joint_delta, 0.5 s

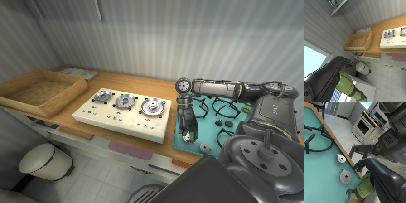R joints 78 82 -83 127 121 -102 -110, 220 -315 926, -1 -1 -100, -93 38 1, 63, tips 15 7 124, 24 86 125, 6 86 125, -10 40 66, -22 39 59. L joints 27 122 18 102 122 -89 20, 303 388 1289, 0 0 -100, -100 0 0, 96, tips 15 12 123, 21 -106 124, 4 -106 125, -13 -107 122, -28 -104 102. Torso joints 388. Base. Head -32 43. Camera 90 -43 1363, 62 -38 -68, -52 -85 0

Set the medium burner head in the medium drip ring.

R493543503504510530528499t500500500i500500500m500500500r500500500l500500500 B500500500
